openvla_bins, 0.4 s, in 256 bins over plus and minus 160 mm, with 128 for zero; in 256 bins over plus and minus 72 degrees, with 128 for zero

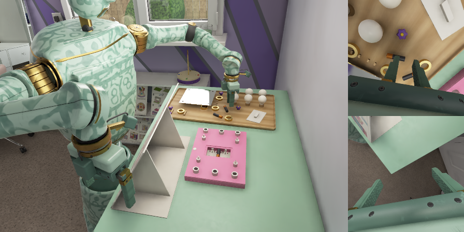R -140 158 546, 7 84 54, 85 23 -47, 110. L 276 -67 1251, 7 85 53, 9 52 -85, 30. Base. Camera 700, -7 -84 -54

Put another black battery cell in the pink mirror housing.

128 128 128 128 128 128 255 123 125 135 134 189 165 69 128 128 128
